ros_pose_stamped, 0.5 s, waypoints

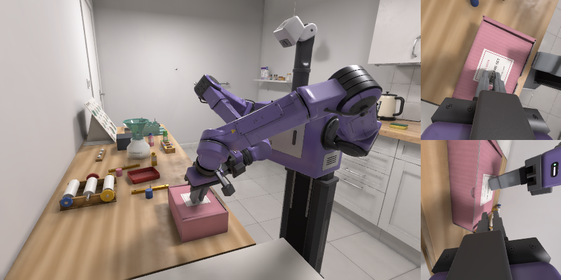R 462 -11 112, 91 -16 -38, 41 26 87, 12. L 545 39 85, 0 -44 -90, -100 2 0, 14. Base. Camera 855 575 447, -53 -80 -28, -83 55 1
right_pose: {position: {x: 0.4624, y: -0.0108, z: 0.1116}, orientation: {x: 0.538, y: 0.633, z: 0.280, w: 0.481}}
right_gripper: {position: 0.0121}
left_pose: {position: {x: 0.5453, y: 0.0394, z: 0.0852}, orientation: {x: 0.683, y: -0.695, z: 0.159, w: 0.158}}
left_gripper: {position: 0.0138}
base: {forward: 0.0000, left: 0.0000, turn_left: 0.000}

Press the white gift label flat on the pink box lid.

right_pose: {position: {x: 0.4592, y: -0.0316, z: 0.1330}, orientation: {x: 0.606, y: 0.591, z: 0.291, w: 0.445}}
left_pose: {position: {x: 0.5424, y: 0.0244, z: 0.0901}, orientation: {x: 0.684, y: -0.695, z: 0.157, w: 0.159}}
left_gripper: {position: 0.0140}
